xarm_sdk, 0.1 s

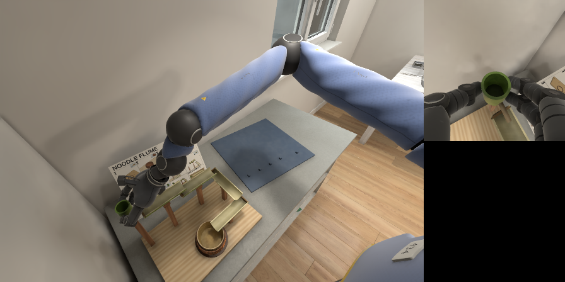R 691 341 1126, 34 61 -71, 88 -47 1, 38, tips 0 -31 176, 15 30 178, -15 30 178. Base. Camera 279 275 1678, 59 -41 -69, -62 -78 -7
arm.set_servo_cartesian([691.1, 340.9, 1125.6, 179.1, -44.4, 62.5])
arm.set_gripper_position(211)
arm.move_thumb(0.0, -30.5, 176.2)
arm.move_index(15.2, 29.6, 177.9)
arm.move_middle(-15.2, 30.1, 177.7)
base.move(0.0, 0.0, 0.0)

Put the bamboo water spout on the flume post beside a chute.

arm.set_servo_cartesian([691.7, 341.0, 1119.7, 179.2, -44.5, 62.6])
arm.set_gripper_position(130)
arm.move_thumb(0.0, -15.0, 171.7)
arm.move_index(15.2, 17.0, 174.7)
arm.move_middle(-15.2, 18.4, 174.8)
base.move(0.0, -0.1, 0.0)
